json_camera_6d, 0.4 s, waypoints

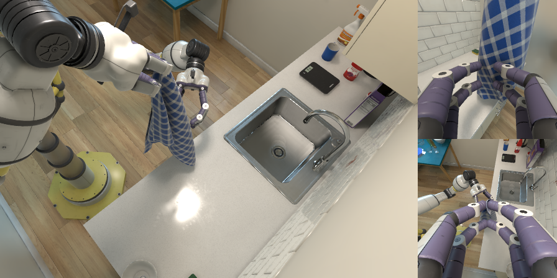R -150 -181 707, 30 -6 95, 80 56 -22, 0, tips 30 -12 235, 29 12 236, -29 9 235, -29 -9 235. L -96 -78 1154, -13 98 -18, -99 -14 -2, 30, tips 29 28 235, 29 -28 235, -29 -28 235, -29 29 235. Camera 2160, 8 -47 -88
{"right": {"position": [-0.150, -0.181, 0.707], "rotation": [0.520, -0.827, -0.216, 0.799, 0.560, -0.219], "gripper": 0.000, "thumb": [0.030, -0.012, 0.235], "index": [0.029, 0.012, 0.236], "middle": [-0.029, 0.009, 0.235], "ring": [-0.029, -0.009, 0.235]}, "left": {"position": [-0.096, -0.078, 1.154], "rotation": [0.042, -0.171, -0.984, -0.990, -0.137, -0.019], "gripper": 0.030, "thumb": [0.029, 0.028, 0.235], "index": [0.029, -0.028, 0.235], "middle": [-0.029, -0.028, 0.235], "ring": [-0.029, 0.029, 0.235]}}

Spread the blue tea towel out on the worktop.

{"right": {"position": [-0.150, -0.182, 0.707], "rotation": [0.519, -0.827, -0.217, 0.799, 0.559, -0.220], "gripper": 0.000, "thumb": [0.030, 0.028, 0.212], "index": [0.029, -0.045, 0.199], "middle": [-0.029, -0.045, 0.199], "ring": [-0.029, 0.044, 0.199]}, "left": {"position": [-0.095, -0.091, 1.170], "rotation": [0.042, -0.171, -0.984, -0.990, -0.136, -0.019], "gripper": 0.037, "thumb": [0.029, 0.031, 0.235], "index": [0.029, -0.032, 0.235], "middle": [-0.029, -0.031, 0.235], "ring": [-0.029, 0.031, 0.235]}}
